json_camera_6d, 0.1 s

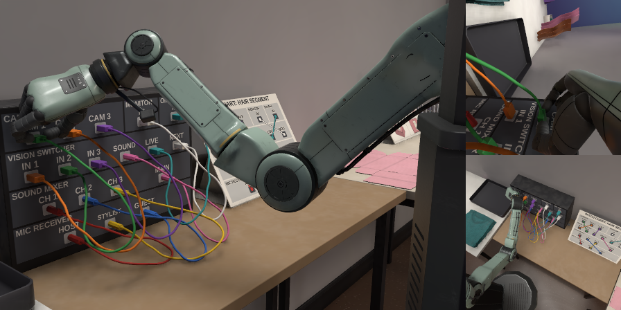R -365 -30 893, -63 56 54, -61 7 -79, 9, tips 20 35 129, 25 73 132, 8 54 76, -13 52 67. Base. Camera 1205, 0 -98 -22
{"arm": {"position": [-0.365, -0.030, 0.893], "rotation": [0.474, 0.828, -0.299, -0.612, 0.065, -0.788], "gripper": 0.009, "thumb": [0.020, 0.035, 0.129], "index": [0.025, 0.073, 0.132], "middle": [0.008, 0.054, 0.076], "ring": [-0.013, 0.052, 0.067]}, "base": [0.000, 0.000, 0.000]}

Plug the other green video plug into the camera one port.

{"arm": {"position": [-0.359, -0.039, 0.885], "rotation": [0.475, 0.827, -0.299, -0.611, 0.066, -0.789], "gripper": 0.017, "thumb": [0.021, 0.029, 0.129], "index": [0.024, 0.080, 0.131], "middle": [0.008, 0.054, 0.079], "ring": [-0.013, 0.051, 0.070]}, "base": [0.000, 0.000, 0.000]}
